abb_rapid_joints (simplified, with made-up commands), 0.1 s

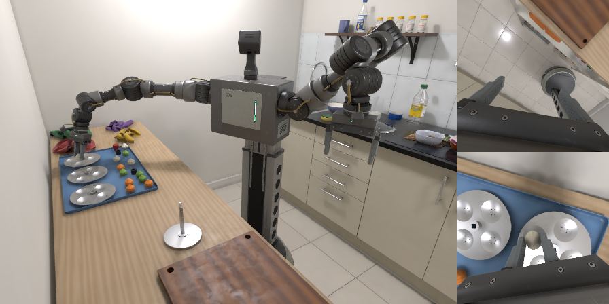R joints 100 62 -125 44 -55 28 -104, 546 -723 62, 30 3 -95, 10 -99 0, 30. L joints -8 133 8 106 -73 40 119, 387 528 320, 0 0 -100, 0 -100 0, 110. Torso joints 737. Base. Camera 1187 655 643, -76 -52 -39, -57 82 0
T_ROB_R: MoveAbsJ [99.5,62.3,-125.4,44.4,-55.0,27.6,-104.1], v10, fine, tool0;
T_ROB_R: g_MoveTo 30.4;
T_ROB_L: MoveAbsJ [-7.9,133.4,8.4,106.2,-73.3,40.2,118.8], v10, fine, tool0;
T_ROB_L: g_MoveTo 110.0;
Set_torso [736.8];
Set_base [0.0,0.0,0.0];

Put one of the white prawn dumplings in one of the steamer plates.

T_ROB_R: MoveAbsJ [95.4,62.1,-124.2,43.6,-51.6,28.0,-103.0], v200, fine, tool0;
T_ROB_R: g_MoveTo 28.8;
T_ROB_L: MoveAbsJ [-7.8,133.4,8.3,106.2,-73.3,40.2,118.7], v10, fine, tool0;
